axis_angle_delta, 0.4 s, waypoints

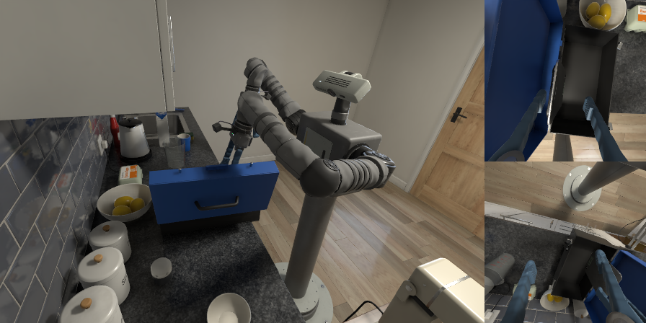R 361 -190 1224, 15 6 -99, -38 93 0, 124. L 513 21 1165, 28 -4 -96, -13 -99 0, 80. Camera 764 732 1630, -35 -80 -49, -93 37 6

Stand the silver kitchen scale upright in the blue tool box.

right position: 0.0 0.0 0.0; rotation: 0.91 -0.39 0.11 0.1
left position: -0.6 -5.8 5.8; rotation: 0.99 -0.14 -0.01 3.3
